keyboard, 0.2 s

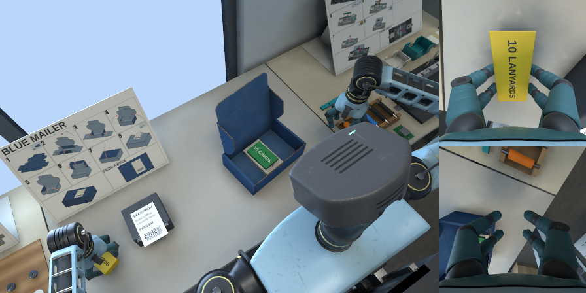R 329 810 562, -1 100 0, 78 1 -62, 34, tips 19 -25 131, 19 25 131, -19 25 131, -19 -25 131. L -407 937 196, 0 100 0, 59 0 81, 45, tips 18 30 131, 19 -31 131, -19 -31 131, -19 30 131. Base. Camera 1752, -5 85 52, 100 6 0

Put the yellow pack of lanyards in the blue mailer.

L> d5 r43 w2 x15
